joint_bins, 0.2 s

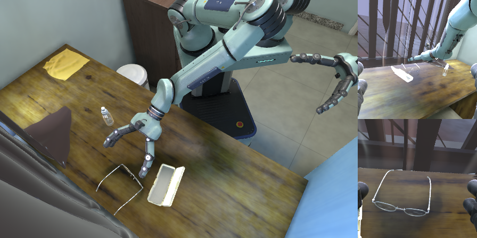R joints -37 73 -79 131 164 36 -37, 565 -533 130, 51 -66 -55, -76 -65 8, 146, tips 0 -85 177, 15 84 178, -15 84 178. L joints 16 24 -1 123 46 87 -71, 510 89 334, 16 -98 -7, -95 -18 25, 152, tips 0 92 177, 15 -91 178, -15 -91 178. Torso joints 472. Camera 930 -390 904, -53 7 -84, 17 99 -2

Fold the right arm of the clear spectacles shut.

126 142 131 122 129 114 152 245 128 128 128 128 128 128 128 128 128 128 128 128 128 128 128 127 255 128 128 128 128 128 128 128 128 128 129
